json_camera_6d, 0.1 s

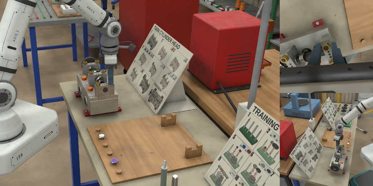R -119 -54 1676, -2 89 46, 11 46 -88, 23. Base. Camera 871, 2 -89 -46
{"arm": {"position": [-0.119, -0.054, 1.676], "rotation": [0.994, -0.033, 0.101, 0.105, 0.463, -0.880], "gripper": 0.023}, "base": [0.000, 0.000, 0.000]}

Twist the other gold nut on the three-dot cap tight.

{"arm": {"position": [-0.119, -0.054, 1.676], "rotation": [0.806, -0.258, 0.532, 0.591, 0.386, -0.708], "gripper": 0.023}, "base": [0.000, 0.000, 0.000]}
